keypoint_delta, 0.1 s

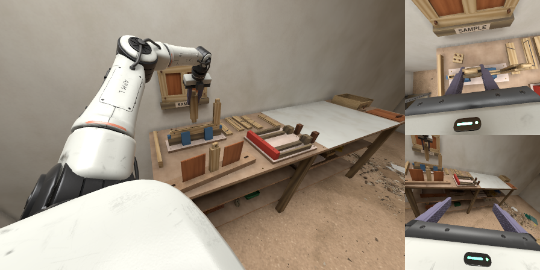R 438 124 -204, 18 38 91, 98 -18 -12, 128. L -54 259 751, -20 87 45, 92 1 39, 45. Base. Head 57 33. Camera 543, 0 55 84, 100 0 0

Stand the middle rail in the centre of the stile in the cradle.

R499500500501499500501499500 L507521509496498498514500509 B500500500
